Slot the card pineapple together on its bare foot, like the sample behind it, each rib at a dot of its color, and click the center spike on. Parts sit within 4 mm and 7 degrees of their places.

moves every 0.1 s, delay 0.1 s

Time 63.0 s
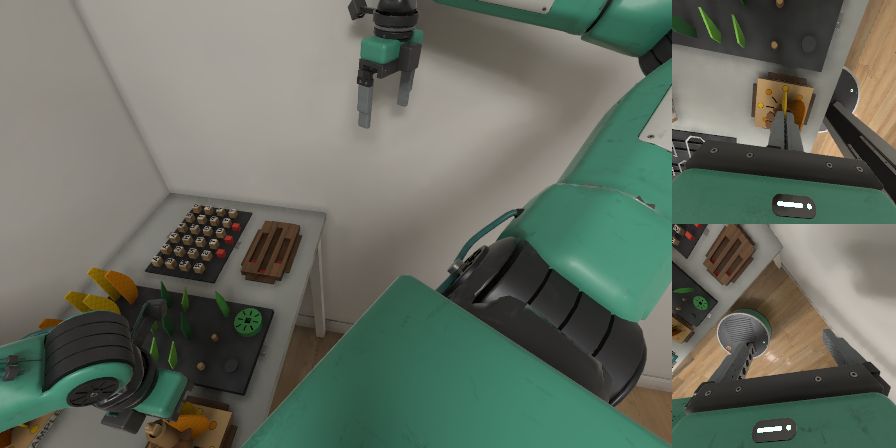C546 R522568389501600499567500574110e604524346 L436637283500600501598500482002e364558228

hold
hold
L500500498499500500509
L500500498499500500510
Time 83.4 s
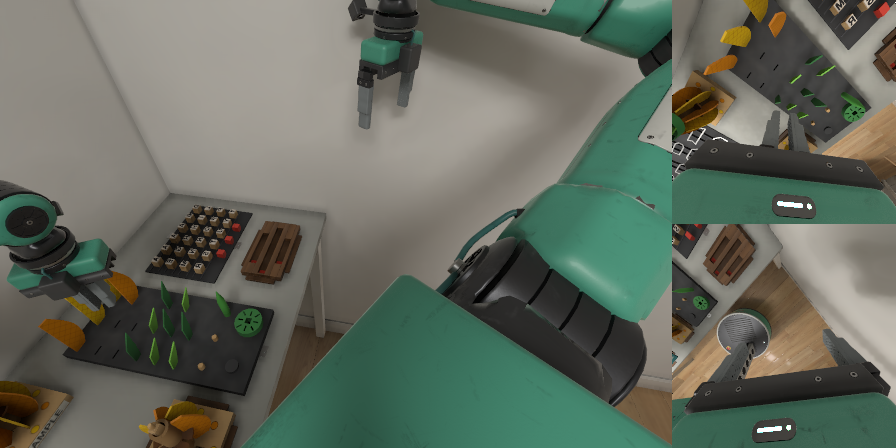C546 R522568389501600499567500574110e604524346 L396621322501600500596499527013e367551234

L469513544501527501500e524518538
Re498500502 L474514538501519501500e525519535
L482513526501510501500
L490511514
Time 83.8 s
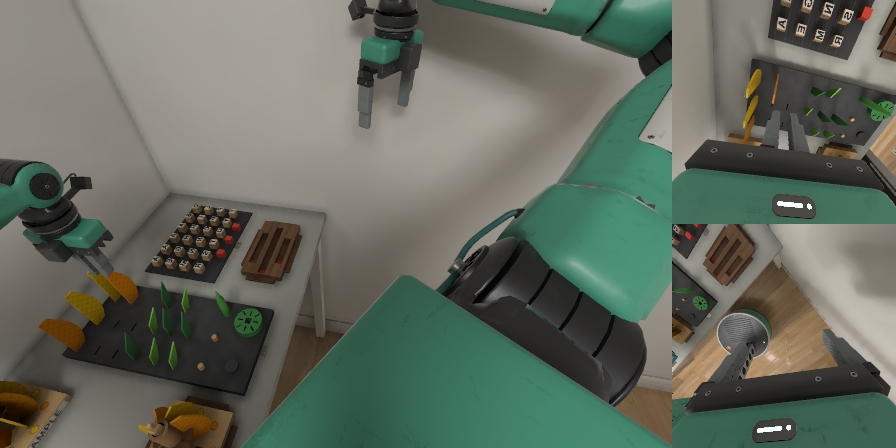C546 R522568389501600499567500574110e605524346 L382626342501600500599499485013e377557249

L495506504
L499502500
hold
hold
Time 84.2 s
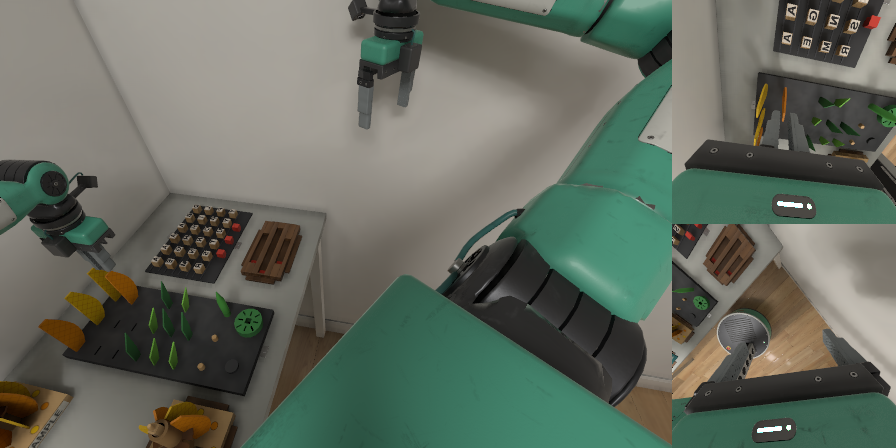C546 R522568388501600499567500574110e605524346 L379629346501600500598500483013e380560253

L501506498
L501512498
L500515498
L500514499
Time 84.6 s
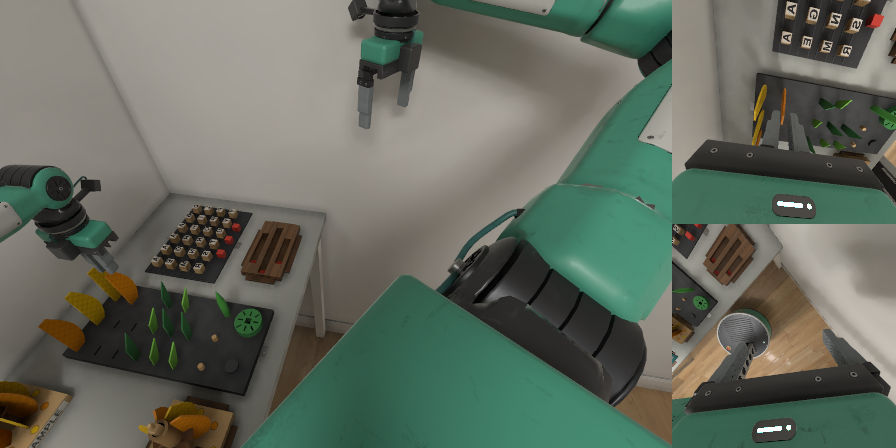C546 R522568389501600499567500574110e604524346 L380632346500600500599500483013e380562253

L501511499
L501506498
hold
hold
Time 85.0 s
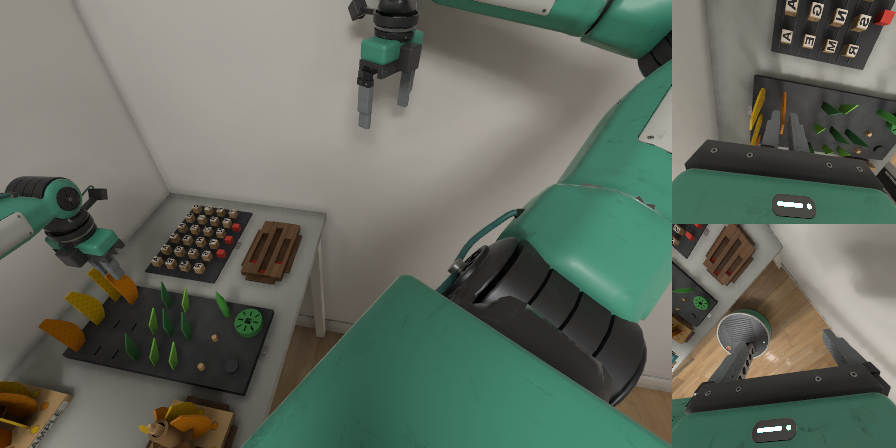C546 R522568389501600499567500574110e605524346 L380637346500600500598500483013e381565253

L500499499500500500487
L500499499
hold
L500499498
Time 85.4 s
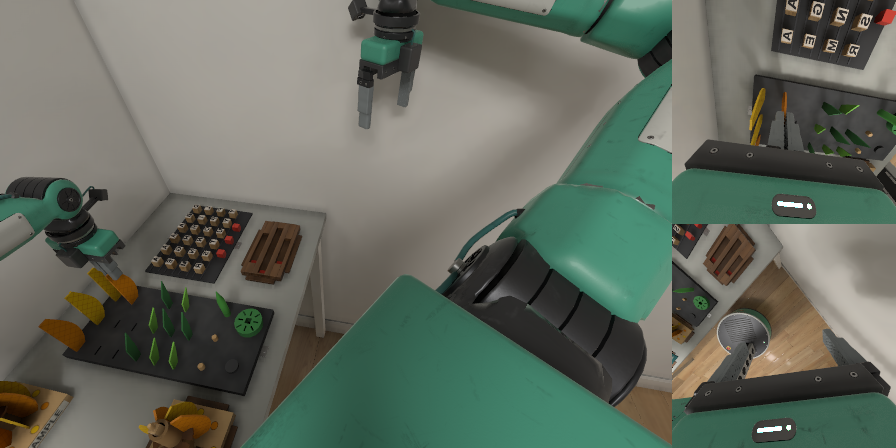C546 R522568389501600499567500574110e605524346 L380638346500600500598500483002e381565254

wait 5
L501498498
hold
hold
hold
L500489498
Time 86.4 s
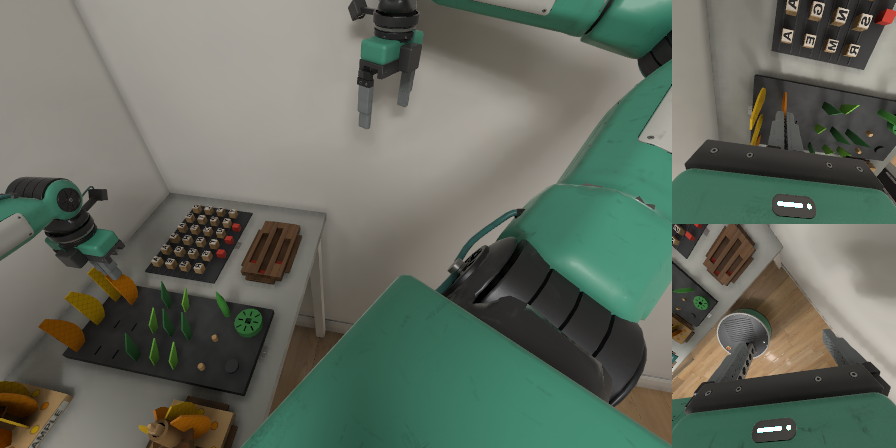C546 R522568389501600499567500574110e605524346 L380637346500600500599500483002e380565253

L501478496500501500500e499486500
L504465489500503500500
L509457479500507500500
L515457465500516499500
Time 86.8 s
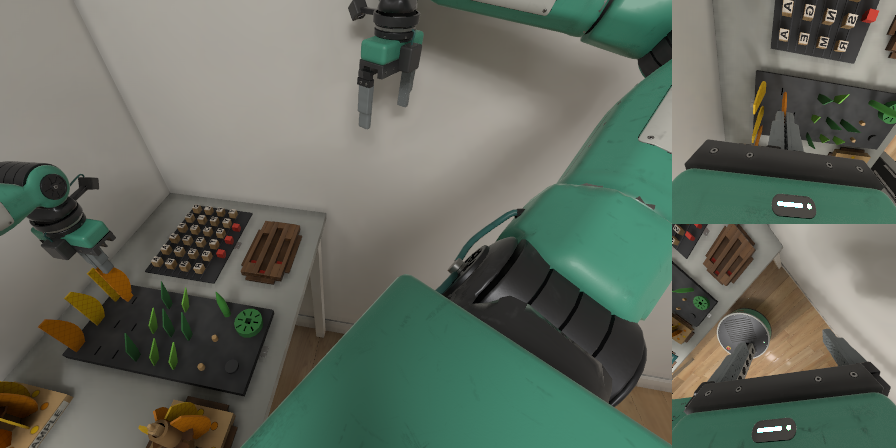C546 R522568388501600499567500574110e605524346 L381627343500600501598500479002e378559251

L521463453500525499500e476476464
L525472445499532500500e477480460
L528479442499537500500e480486461
L530484441499542499500e482491461
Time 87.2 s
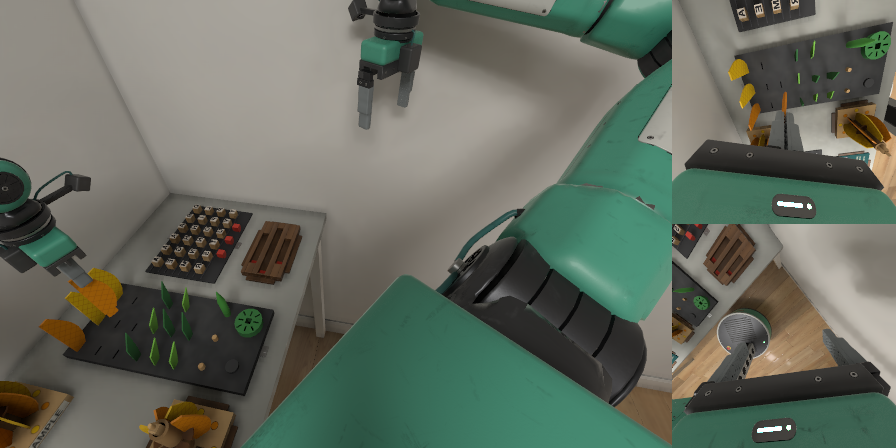C546 R522568389501600499567500574110e605524347 L391612323499600501582501443002e368549235

L530488441499545499500e485494463
L531492440499547499500e487496464
L533496440499548499500
L534499442499548500500
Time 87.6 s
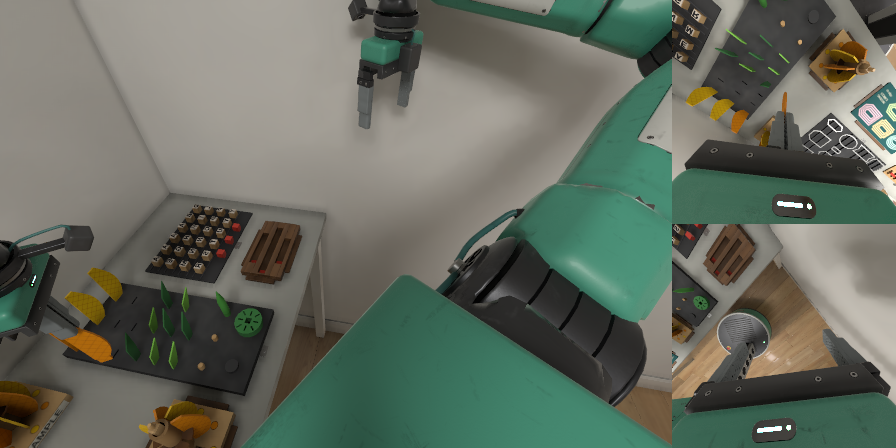C546 R522568389501600499567500574110e605524347 L404608298500600501528501404002e361545218

L535502442499548500500
L536506444499546499500e495505480
L538511446499543499500e496505486
L541517450499540499500e499508498
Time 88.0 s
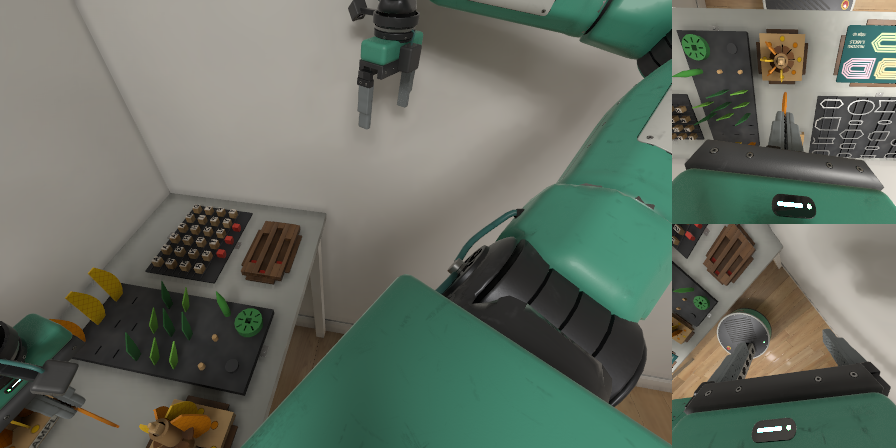C546 R522568389501600499567500574110e604524347 L419609274499600501459500409002e358546206

L544524458499536499500
L543532475500528499500
L538537492500520500500
L525532507500511500500
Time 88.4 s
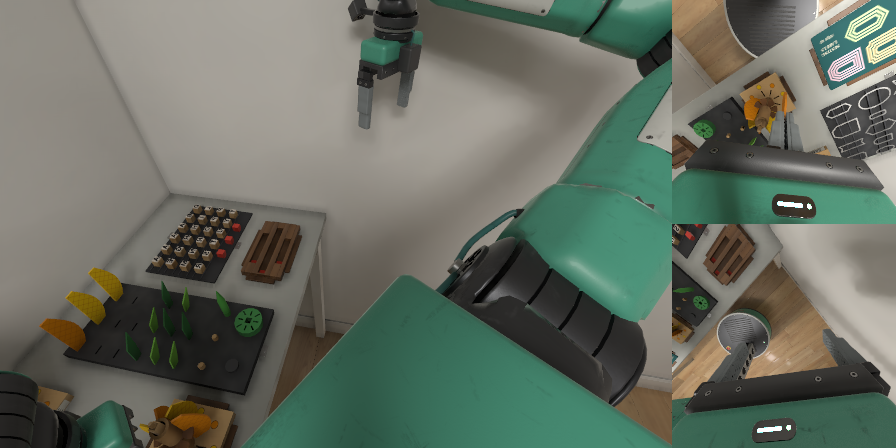C546 R522568389501600499567500574110e604524347 L436619261499600500424500435002e358552212

L512524514
L503514511
L498507506
L497502502
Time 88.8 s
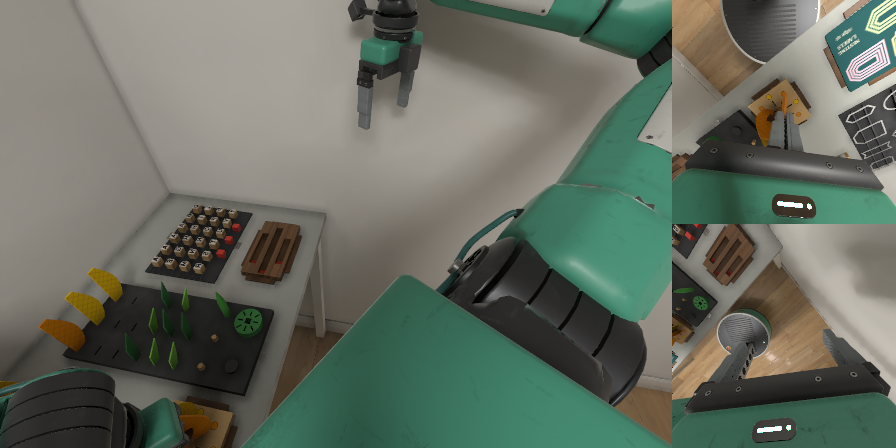C546 R522568389501600499567500574110e604524347 L442631265499600500418500443002e361560223

hold
hold
hold
hold
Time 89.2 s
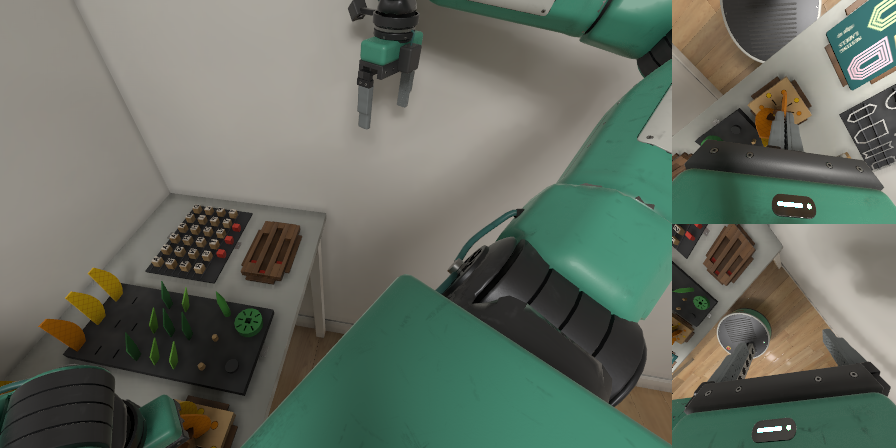C546 R522568389501600499567500574110e604524347 L442631266500600500418500443002e361561223

L500500499
L500501500
L499503501
L498503502
L498502503
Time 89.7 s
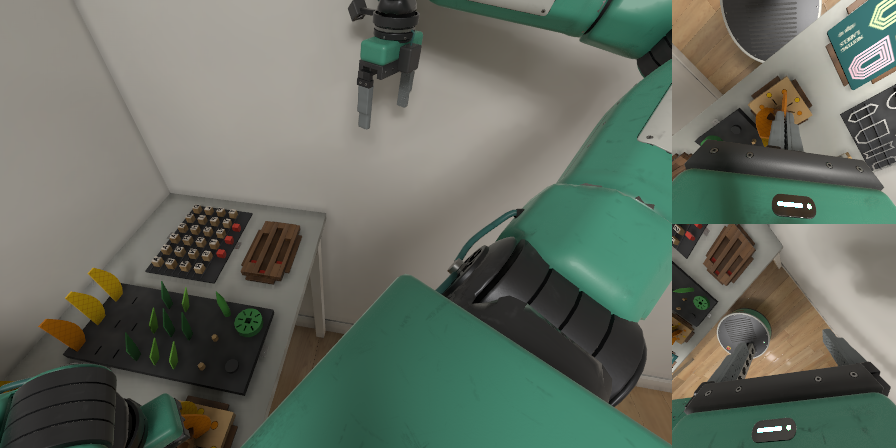C546 R522568389501600499567500574110e604524347 L442632266500600500418500443002e361561223

L497501503
L497501503
L496501504
hold
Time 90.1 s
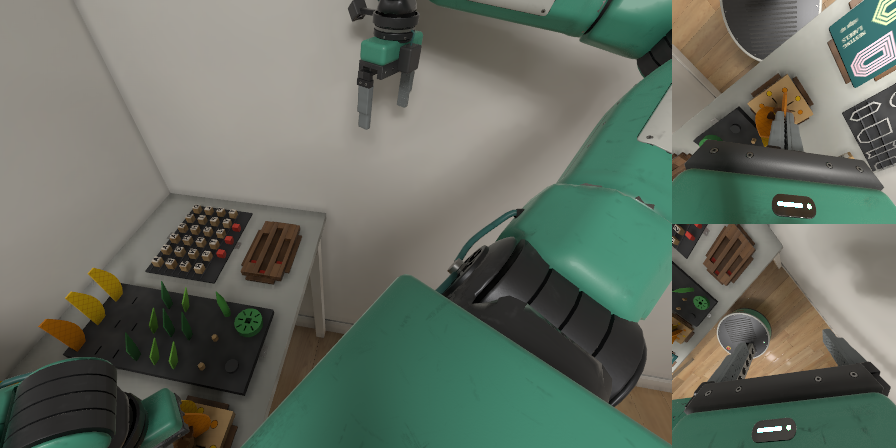C546 R522568389501600499567500574110e604524347 L440633268500600500418500443002e361562223

hold
hold
L499499500
L498500501502500500500
L497501501
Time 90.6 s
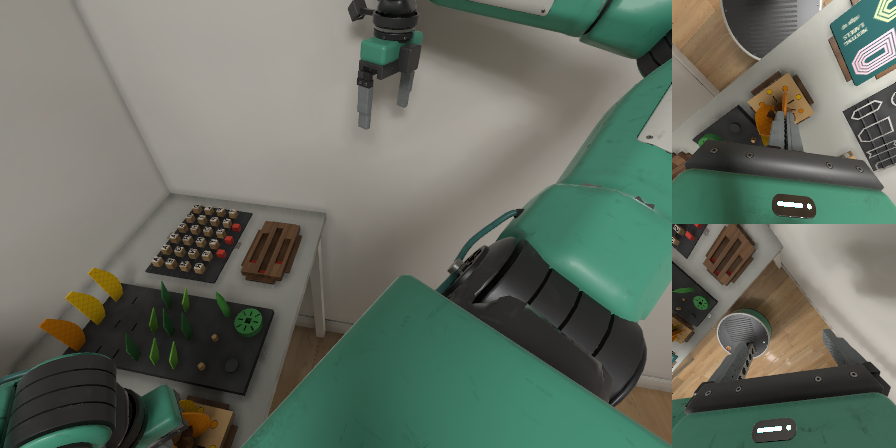C546 R522568389501600499567500574110e604524347 L440633269500600500418500443002e361562223

L498503500
L499505499
L500506499
L500507499
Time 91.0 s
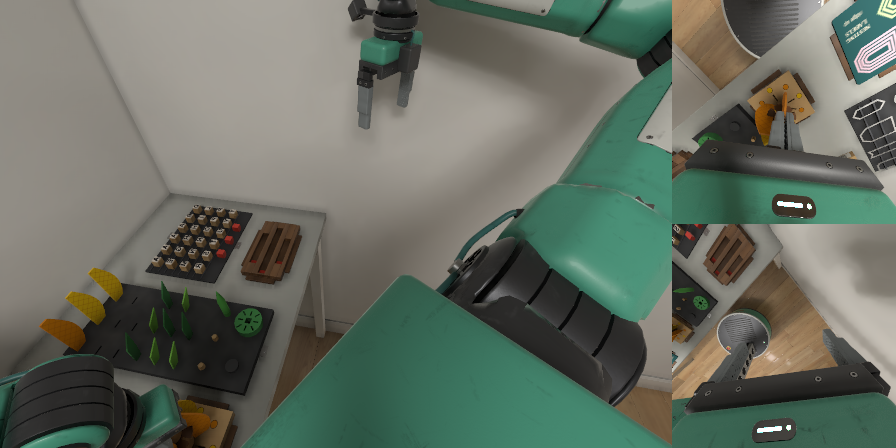C546 R522568389501600499567500574110e604524347 L439634270500600501418501443002e361563222

L500507499
L500507499
L500506499
hold
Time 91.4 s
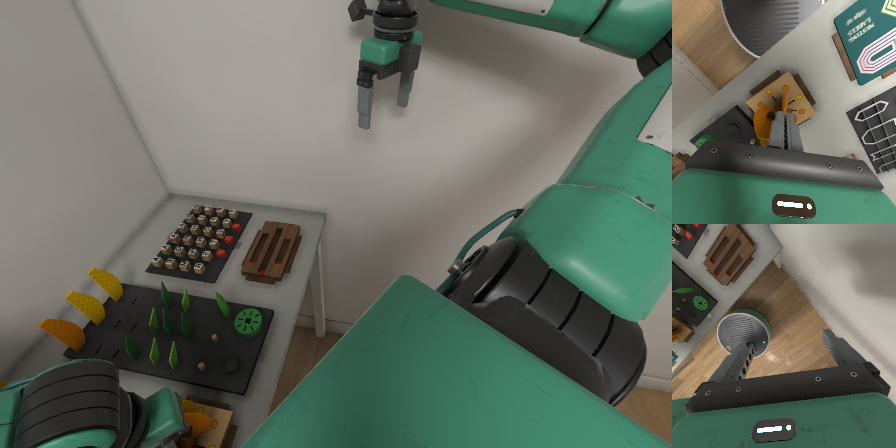C546 R522568389501600499567500574110e604524347 L439637270500600501418501443002e361564222

hold
L500500499501500501509
hold
L500500499501500500510
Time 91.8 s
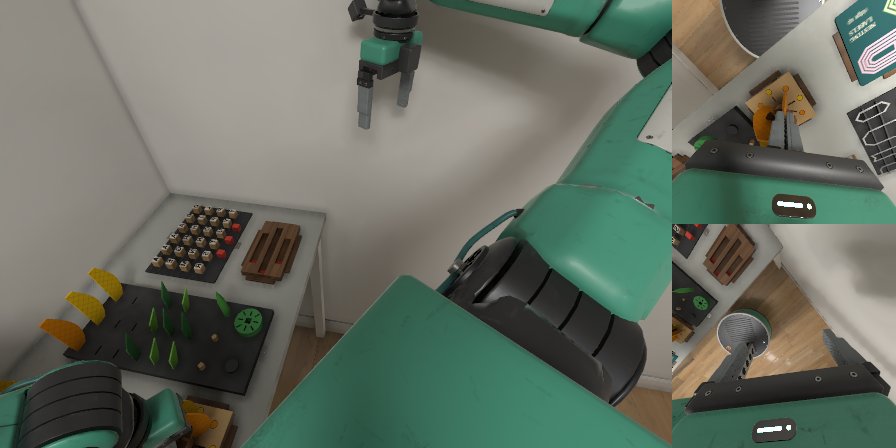C546 R522568389501600499567500574110e604524347 L439638270500600501418500443002e361565222

L500499499500500500507
hold
hold
hold
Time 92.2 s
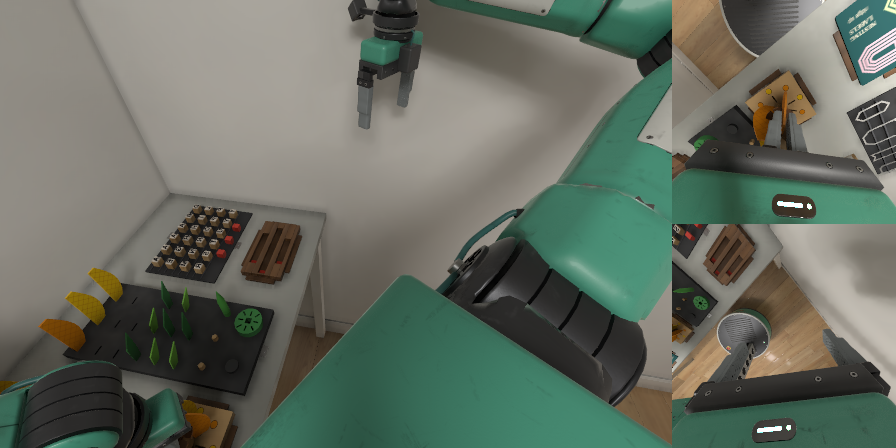C546 R522568389501600499567500574110e604524347 L439637270499600501418500443008e361565222

hold
hold
L500491499
L500480499
L498466500500499500500
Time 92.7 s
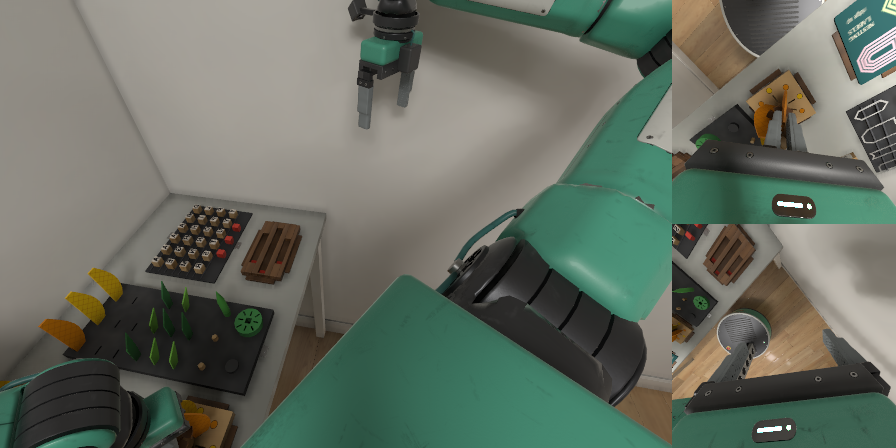C546 R522568389501600499567500574110e604524347 L439635270499600501418500443008e361564222

L494457502500495500500e498470493
L484452509500484500500e497468487
L473453517500473500500e496472482
L462462523499465500500e496478481
